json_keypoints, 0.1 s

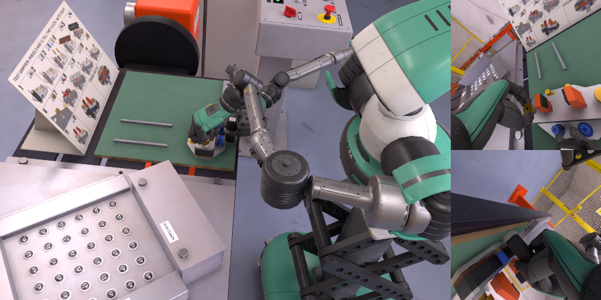R 402 -251 78, 98 15 -15, -20 90 -40, 6, tips 25 30 123, 16 56 125, 6 46 61, -10 43 56, -22 42 51. L 471 -200 92, -1 1 -100, -99 -16 1, 18, tips 15 -30 124, 24 -62 125, 7 -64 124, -10 -41 64, -21 -39 58. Base. Camera 556 648 951, -12 -68 -73, -99 9 7
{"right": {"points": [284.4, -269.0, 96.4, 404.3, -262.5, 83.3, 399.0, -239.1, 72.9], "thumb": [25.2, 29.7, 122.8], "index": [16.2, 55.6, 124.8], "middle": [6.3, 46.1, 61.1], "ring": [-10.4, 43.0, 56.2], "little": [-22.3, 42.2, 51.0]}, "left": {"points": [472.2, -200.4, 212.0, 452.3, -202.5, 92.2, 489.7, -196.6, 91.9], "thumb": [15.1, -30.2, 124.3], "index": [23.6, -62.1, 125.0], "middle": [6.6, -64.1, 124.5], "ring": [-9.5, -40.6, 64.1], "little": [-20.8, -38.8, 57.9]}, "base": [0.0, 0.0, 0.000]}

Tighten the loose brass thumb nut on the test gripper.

{"right": {"points": [285.0, -269.4, 97.5, 404.0, -260.1, 81.5, 399.9, -242.2, 73.7], "thumb": [24.7, 68.4, 103.5], "index": [25.1, 17.8, 101.0], "middle": [6.3, 45.1, 62.4], "ring": [-9.9, 42.3, 56.2], "little": [-21.9, 42.4, 51.0]}, "left": {"points": [472.9, -199.6, 211.7, 460.4, -198.3, 91.8, 483.3, -198.8, 91.6], "thumb": [17.1, -46.0, 119.4], "index": [22.6, -54.1, 123.1], "middle": [5.5, -58.7, 122.5], "ring": [-9.5, -40.6, 61.2], "little": [-20.4, -38.8, 55.1]}, "base": [-0.1, 0.0, 0.000]}
